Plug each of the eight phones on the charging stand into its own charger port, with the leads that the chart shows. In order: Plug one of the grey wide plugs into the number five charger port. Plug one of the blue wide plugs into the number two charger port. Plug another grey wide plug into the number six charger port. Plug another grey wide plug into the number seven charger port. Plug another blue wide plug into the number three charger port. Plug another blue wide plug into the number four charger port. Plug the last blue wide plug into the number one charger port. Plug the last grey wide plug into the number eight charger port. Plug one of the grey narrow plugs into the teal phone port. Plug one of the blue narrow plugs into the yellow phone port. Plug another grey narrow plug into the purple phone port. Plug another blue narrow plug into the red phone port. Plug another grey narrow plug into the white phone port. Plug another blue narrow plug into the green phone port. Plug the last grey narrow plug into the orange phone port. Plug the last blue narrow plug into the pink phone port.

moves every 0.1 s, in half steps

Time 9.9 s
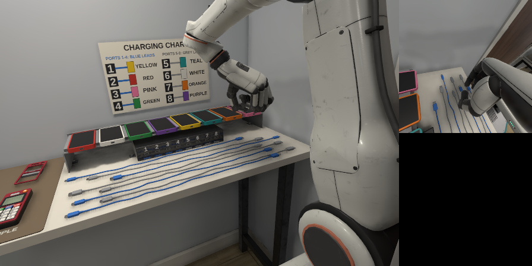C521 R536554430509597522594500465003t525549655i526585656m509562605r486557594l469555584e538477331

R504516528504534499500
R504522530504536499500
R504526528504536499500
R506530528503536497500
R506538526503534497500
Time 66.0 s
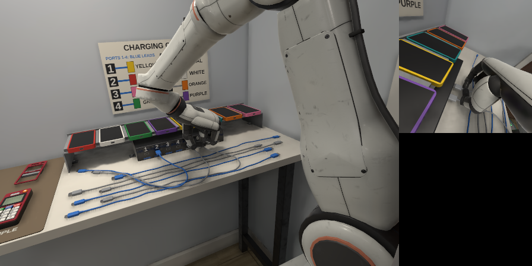C521 R495582428500598522593492536000t523558655i528575658m509564589r486561579l469560572e529478329

Rt504518490i502482488
R497498503t505520489i503480487
R498498502503500497500t506520488i505480486
R495498505507500489500
R494498507503500495500
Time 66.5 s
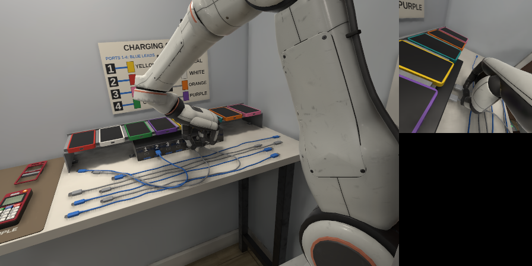C521 R495582428504597524593487536000t522558655i526575658m509564589r486561579l469560572e527479330

R496498509496500507500
R495496511
R493496511503498497500
R492496510506498493500
R494498509502500498500
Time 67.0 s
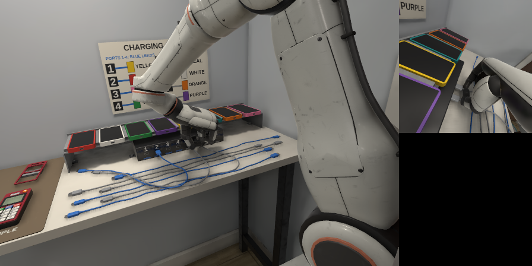C521 R494582429504597524593488536000t522558655i526575658m509564589r486561579l469560572e526479330

R496498509
R496496507500498502500
hold
hold
hold
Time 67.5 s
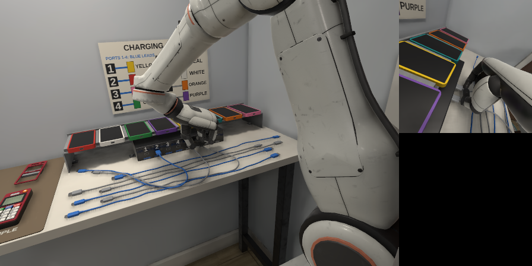C521 R494582430503597523593489535000t522558655i526575658m509564589r486561579l469560572e527479330

R500498502t505518490i504482488m500499502r500500501l501499502
R502500498t504507494i502493493m500497505r500500504l502497504
Rt503495499i500505497m499500509r500497511l502496507
R501496496t503491500i499509499m499499509r500496511l501498510
R503482495t502489501i498510500l500499508
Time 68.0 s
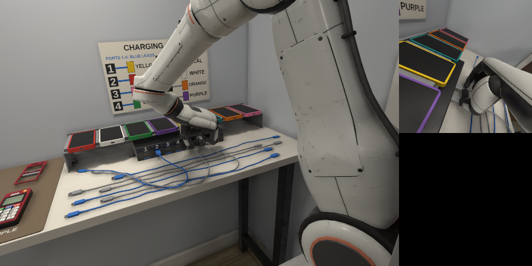C521 R494582429503597524593489536000t525552655i526582656m509562599r486557591l470555581e527479330

R506468491t500494501i499505501m500500503r500499504
R509448479m500500503r500500503l500500502
R508436465500496500500t500501500m500500503r500500502
R488444454500482502500m500500503
R464462451499470504500m500500503
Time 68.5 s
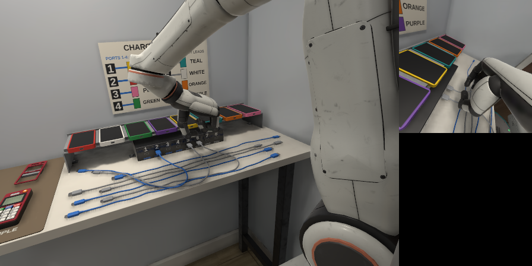C521 R494569423501597524591489541003t525549655i525585657m509562603r486557594l470555585e535475321

R451482452499464506500m500500503
R446494457499462506500
R445498463499462506500
R443498463499462506500
R443498463496462507500
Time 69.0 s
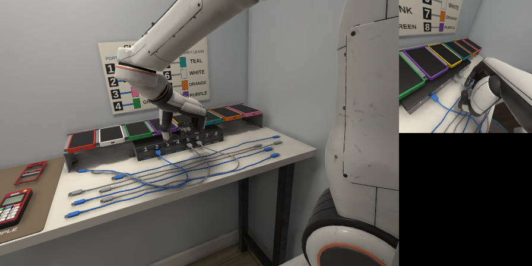C521 R476567410488597521569493572003t525549655i525585657m509561605r486557594l470555585e543473311

R443498463496460507500
R444498465496462507500
R442498465496462507500
R444498465496462507500
R444498465494462507500
